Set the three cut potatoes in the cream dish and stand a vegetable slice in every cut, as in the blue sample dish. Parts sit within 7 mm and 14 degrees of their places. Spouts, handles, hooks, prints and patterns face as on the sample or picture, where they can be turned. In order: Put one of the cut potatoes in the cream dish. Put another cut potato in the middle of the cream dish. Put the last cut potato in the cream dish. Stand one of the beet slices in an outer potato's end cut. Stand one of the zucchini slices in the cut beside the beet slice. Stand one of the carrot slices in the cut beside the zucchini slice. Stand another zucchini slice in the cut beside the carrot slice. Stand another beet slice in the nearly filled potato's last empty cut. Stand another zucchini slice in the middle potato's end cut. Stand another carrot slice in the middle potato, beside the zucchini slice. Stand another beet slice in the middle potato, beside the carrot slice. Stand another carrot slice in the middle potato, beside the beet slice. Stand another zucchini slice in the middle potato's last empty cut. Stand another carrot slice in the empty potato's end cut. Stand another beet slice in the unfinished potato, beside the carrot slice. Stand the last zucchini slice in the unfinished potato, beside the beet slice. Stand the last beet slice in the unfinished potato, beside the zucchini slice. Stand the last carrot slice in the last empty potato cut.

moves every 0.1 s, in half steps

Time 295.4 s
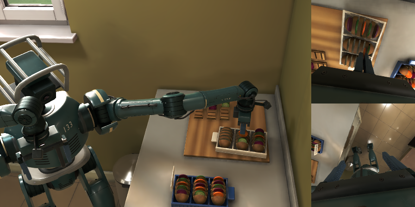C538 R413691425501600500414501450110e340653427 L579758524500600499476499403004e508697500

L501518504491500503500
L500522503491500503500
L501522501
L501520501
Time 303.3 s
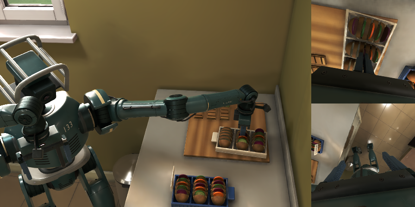C538 R413691425501600500414501450110e340653427 L581766528500600500476500403004e511702503

hold
hold
L500498500500500500508
hold
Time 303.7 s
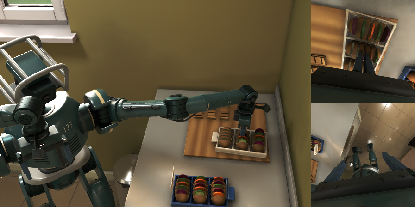C538 R413691425501600500414501450110e340653427 L581766528500600500476500403008e511702503

hold
hold
hold
hold
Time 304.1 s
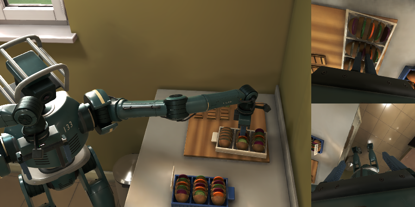C538 R413691425501600500414501450110e340653427 L581766528500600500476500403012e511702503

hold
L500490500
L497476503
L487468518
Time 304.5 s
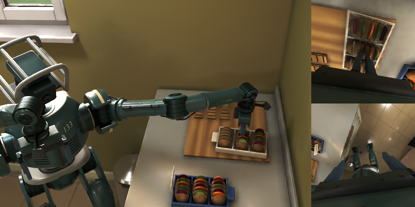C538 R413691425501600500414501450110e340653427 L580762529500600500475500403012e510701503

L475466540
L460480562500498500500
L448496579
L445504587500496500500e494470514
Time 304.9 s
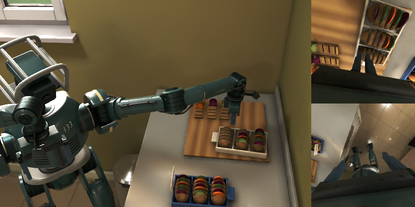C538 R413691425501600500414501450110e340653427 L572759541500600500476500403012e508694503

L443506589
L443506589501498501500
L443506586501496501500
L443506586
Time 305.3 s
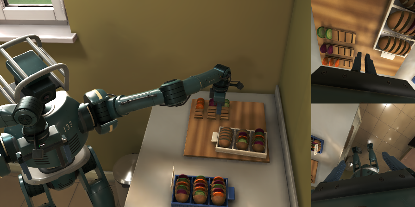C538 R413691425501600500414501450110e340653427 L558761563500600500479500402012e508689509

L445506584500498500500
L445508587500496500500
L445510584
L448520579501498501500
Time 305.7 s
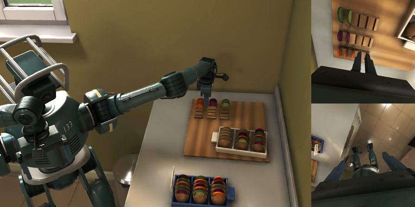C538 R413691425501600500414501450110e340653427 L546763582500600500481500402012e509688519

L455530569
L472538543
L489542518
L498536504
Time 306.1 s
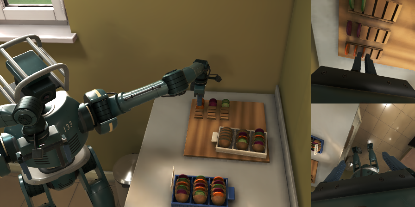C538 R413691425501600500414501450110e340653427 L541771590500600500482500402012e510690526

L500526500
L500514500
hold
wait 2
L500498500500498500497
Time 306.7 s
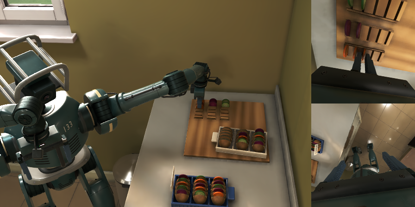C538 R413691425501600500414501450110e340653427 L541774591500600500482500402012e511692527

hold
L500500497500500500497
hold
L500500500500500500497
